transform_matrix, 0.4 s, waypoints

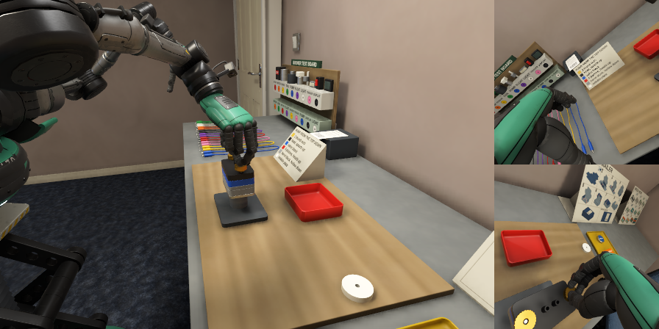R 566 -14 956, 2 1 -100, 63 -78 1, 0, tips 16 41 122, 24 58 126, 6 54 123, -10 40 65, -22 39 58. L 487 326 1068, 0 0 -100, -100 0 0, 96, tips 15 12 123, 21 -106 124, 4 -106 125, -12 -107 122, -28 -104 102. Camera 472 -537 1165, 19 90 -39, 98 -22 -3
right matrix: 0.780 0.626 0.018 0.566 0.626 -0.780 0.005 -0.014 0.017 0.007 -1.000 0.956; gripper: 0.000; thumb: 0.016 0.041 0.122; index: 0.024 0.058 0.126; middle: 0.006 0.054 0.123; ring: -0.010 0.040 0.065; little: -0.022 0.039 0.058
left matrix: 0.000 -1.000 0.002 0.487 -1.000 0.000 -0.002 0.326 0.002 -0.002 -1.000 1.068; gripper: 0.096; thumb: 0.015 0.012 0.123; index: 0.021 -0.106 0.124; middle: 0.004 -0.106 0.125; ring: -0.012 -0.107 0.122; little: -0.028 -0.104 0.102

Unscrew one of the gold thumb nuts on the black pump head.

right matrix: -0.031 0.999 0.012 0.567 1.000 0.031 -0.003 -0.014 -0.003 0.011 -1.000 0.946; thumb: 0.016 0.046 0.121; index: 0.023 0.053 0.124; middle: 0.005 0.053 0.123; ring: -0.010 0.040 0.060; little: -0.020 0.040 0.054
left matrix: 0.000 -1.000 -0.001 0.489 -1.000 0.000 0.000 0.325 0.000 0.001 -1.000 1.067
